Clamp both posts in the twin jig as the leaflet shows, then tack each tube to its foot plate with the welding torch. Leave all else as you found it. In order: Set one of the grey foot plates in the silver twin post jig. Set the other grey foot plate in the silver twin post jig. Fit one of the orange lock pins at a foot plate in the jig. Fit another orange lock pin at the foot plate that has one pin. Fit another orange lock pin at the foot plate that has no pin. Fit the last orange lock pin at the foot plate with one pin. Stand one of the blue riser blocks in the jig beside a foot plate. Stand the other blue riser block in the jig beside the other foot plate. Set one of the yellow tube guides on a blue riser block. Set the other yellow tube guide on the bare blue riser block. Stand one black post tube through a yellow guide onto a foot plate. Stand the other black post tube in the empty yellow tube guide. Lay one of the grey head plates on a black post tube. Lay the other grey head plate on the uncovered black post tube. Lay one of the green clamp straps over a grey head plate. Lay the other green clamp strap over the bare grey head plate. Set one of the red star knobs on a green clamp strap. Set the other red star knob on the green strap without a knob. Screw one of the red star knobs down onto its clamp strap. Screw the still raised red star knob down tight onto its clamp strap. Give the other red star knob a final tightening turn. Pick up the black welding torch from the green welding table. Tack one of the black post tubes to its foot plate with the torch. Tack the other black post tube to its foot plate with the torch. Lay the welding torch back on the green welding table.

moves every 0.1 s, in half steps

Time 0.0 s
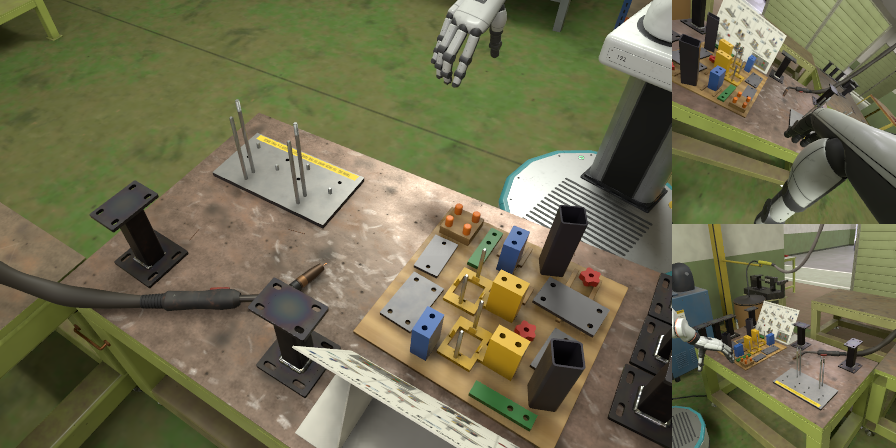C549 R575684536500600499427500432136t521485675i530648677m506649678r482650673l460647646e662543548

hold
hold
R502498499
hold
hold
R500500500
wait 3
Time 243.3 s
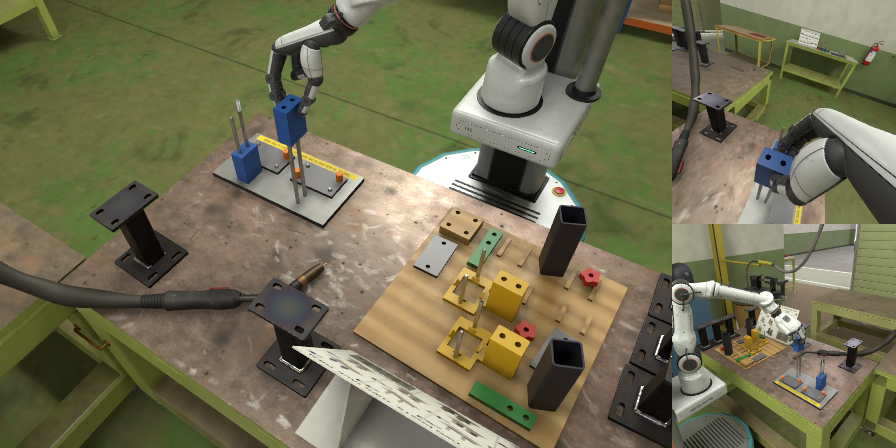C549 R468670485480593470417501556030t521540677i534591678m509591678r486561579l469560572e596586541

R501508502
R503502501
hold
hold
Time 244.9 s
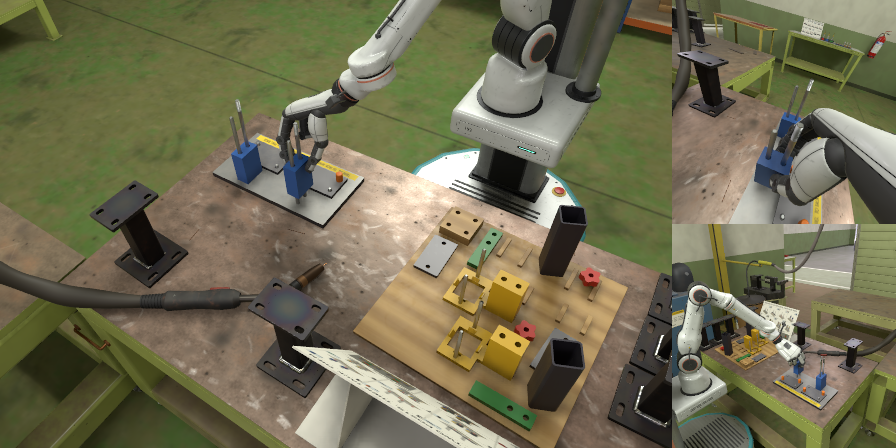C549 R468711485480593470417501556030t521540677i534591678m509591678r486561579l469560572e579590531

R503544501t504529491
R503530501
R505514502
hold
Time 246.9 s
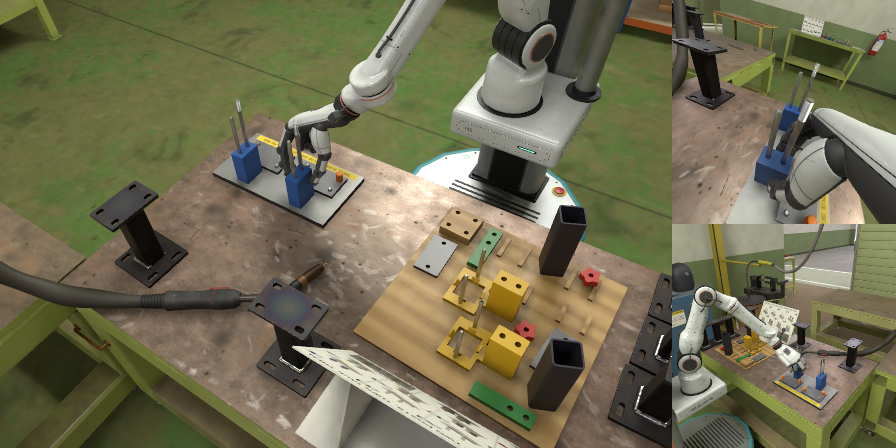C549 R468720485480593470418501557048t521531677i534601678m509602678r486558592l470555584e575592528

Rr500499502
hold
hold
hold
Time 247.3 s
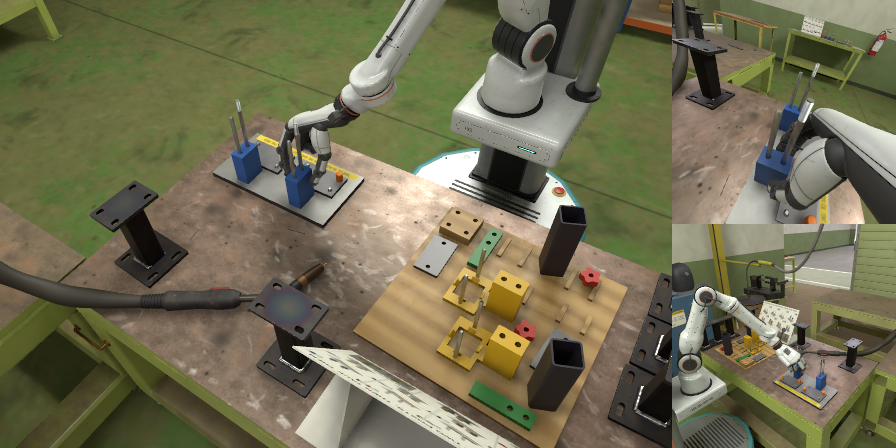C549 R468720485480593470418501557048t521531677i534601678m509602678r486557593l470555585e575592528

hold
hold
hold
hold
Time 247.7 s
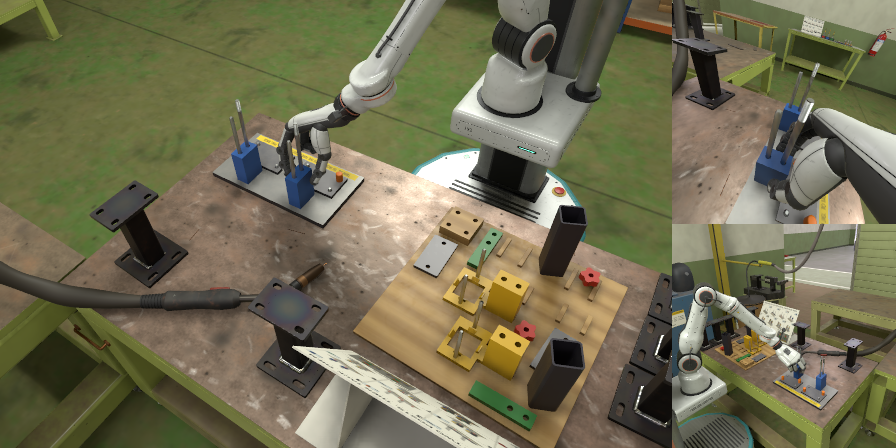C549 R468720485480593470418501557048t521531677i534601678m509602678r486557593l470555585e575592528

hold
hold
hold
hold
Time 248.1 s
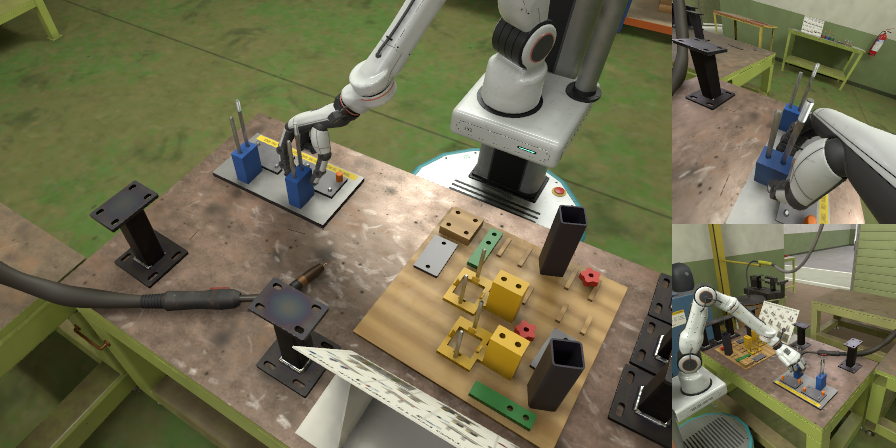C549 R468720485480593470418501557048t521531677i534601678m509602678r486557593l470555585e575592528

hold
hold
hold
hold
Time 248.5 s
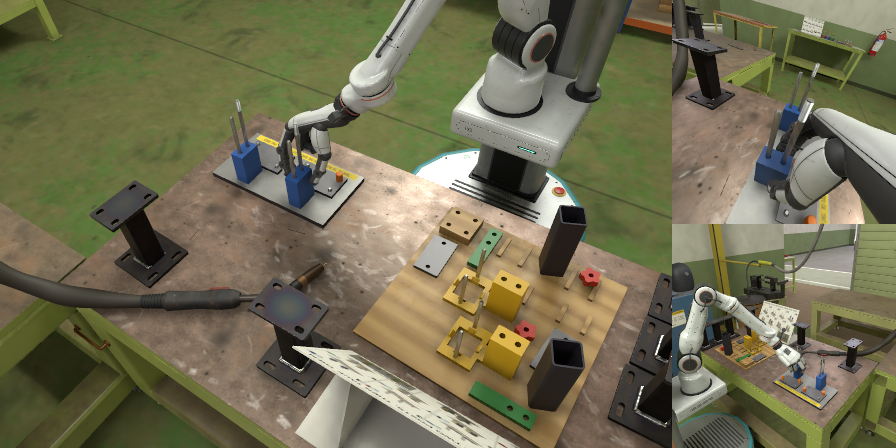C549 R468720485480593470418501557048t521531677i534601678m509602678r486557593l470555585e575592528

hold
R500480500t500499500i500501500m500501500
R503460501
R511450508
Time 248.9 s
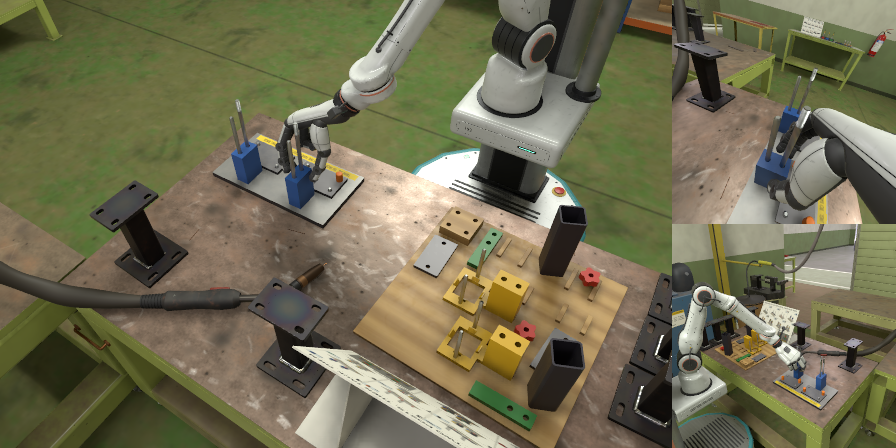C549 R468716485480593470418500557050t521531677i534602678m509602678r486557593l470555585e577591530

R524452517500502500500
R545450523502502499500
R564450522503500496500
R574456501505492496500
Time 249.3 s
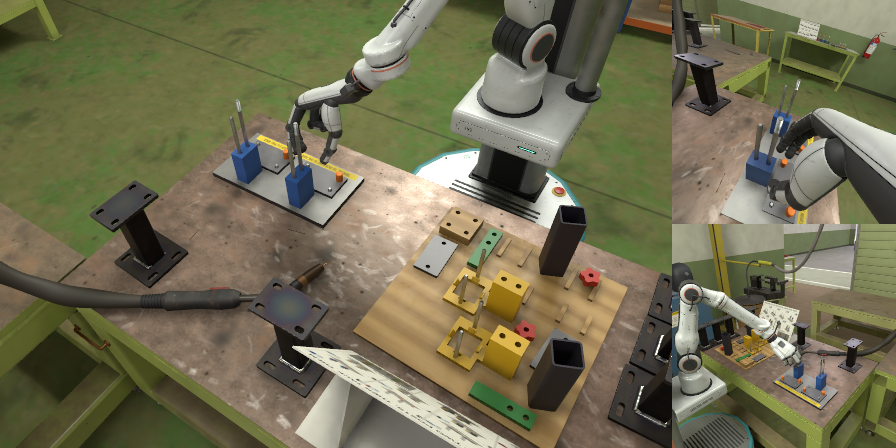C549 R477706489480594471418500558050t521531677i534602678m509602678r486557593l470555585e590587537

R574468475506484495500
R573480449507476492500
R569488428506470490500
R566492416506466490500
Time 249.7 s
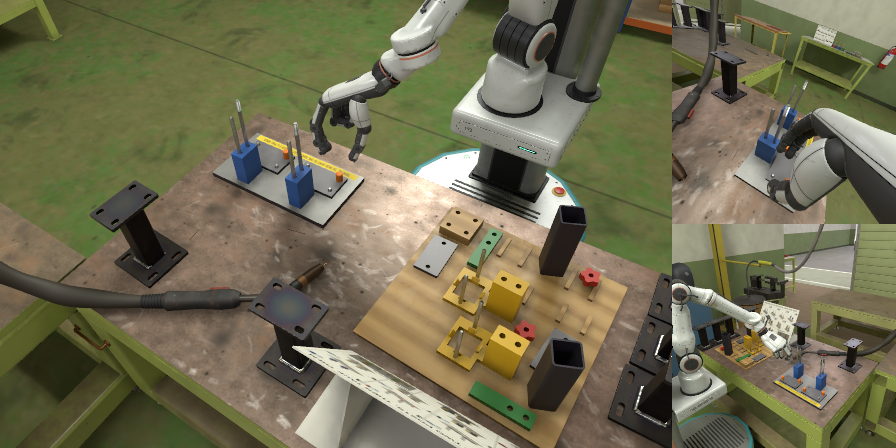C549 R493701480487596473410501544050t521531677i534602678m509602678r486557593l470555585e600585542

R560496413507466492500
R556500410507466492500
R555502408505464491500
R555500408503464492500
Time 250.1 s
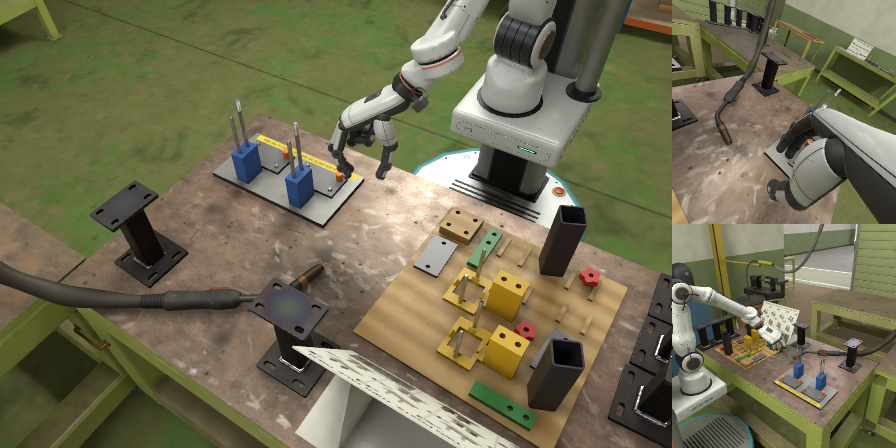C549 R506700461498597478402503521050t521531677i534602678m509602678r486557593l470555585e599585540

R557500407504464494500
R554502406504464494500
R553504405505466496500
R553506407504466498500
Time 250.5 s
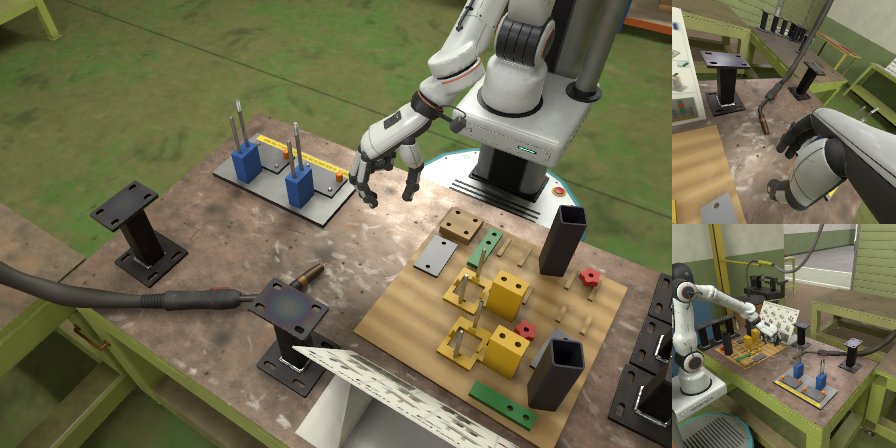C549 R519701442506598483400506496050t521531677i534602678m509602678r486557593l470555585e597586534

R553506407502468499500
R554504406500468500500
R556504406501468502500
R556506406502468504500
